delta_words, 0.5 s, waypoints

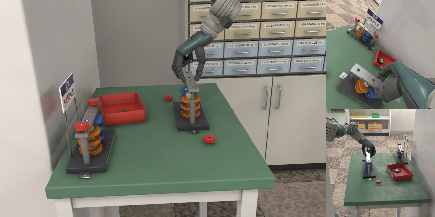R 73 275 940, 1 100 0, -100 1 -4, 23, tips 15 28 124, 24 66 125, 6 66 125, -10 42 56, -22 42 51. Camera 406, -1 37 93, 100 3 0

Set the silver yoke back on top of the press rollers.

R right 1 down 8 near 1 close 15t502518495i499492497m500491497r500500501l501499501
